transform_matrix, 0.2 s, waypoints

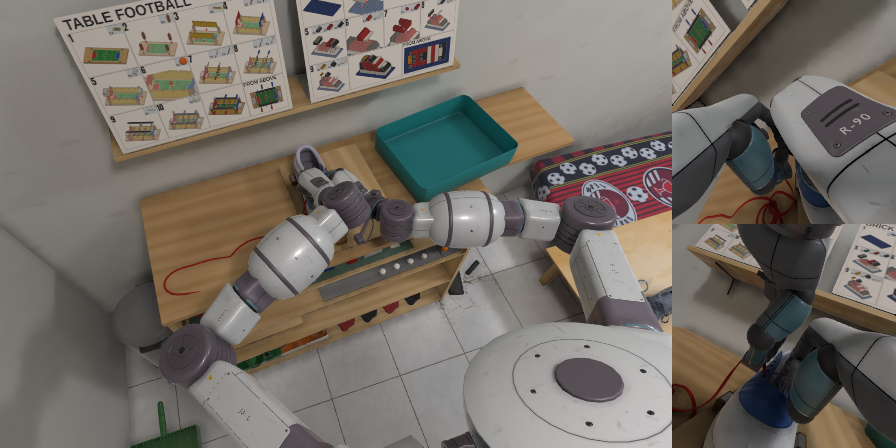R 866 31 869, 59 34 -73, 73 15 66, 0, tips 29 54 100, 27 52 151, 9 55 93. L 845 84 882, 26 16 -95, -93 -20 -29, 0, tips 25 -50 133, 32 -64 135, 9 -55 79. Base. Camera 176 271 1826, 51 -20 -84, -37 -93 0
right matrix: -0.336 0.733 0.592 0.866 0.928 0.150 0.341 0.031 0.161 0.664 -0.731 0.869; gripper: 0.000; thumb: 0.029 0.054 0.100; index: 0.027 0.052 0.151; middle: 0.009 0.055 0.093
left matrix: 0.240 -0.935 0.262 0.845 -0.966 -0.203 0.160 0.084 -0.096 -0.292 -0.952 0.882; gripper: 0.000; thumb: 0.025 -0.050 0.133; index: 0.032 -0.064 0.135; middle: 0.009 -0.055 0.079
base: 0.000 0.000 0.000

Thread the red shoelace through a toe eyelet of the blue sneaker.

right matrix: -0.337 0.733 0.591 0.866 0.928 0.152 0.340 0.031 0.160 0.663 -0.732 0.865; thumb: 0.030 0.054 0.100; index: 0.028 0.046 0.148
left matrix: 0.275 -0.902 0.332 0.844 -0.960 -0.274 0.053 0.085 0.043 -0.334 -0.942 0.876; thumb: 0.025 -0.059 0.128; index: 0.030 -0.055 0.129
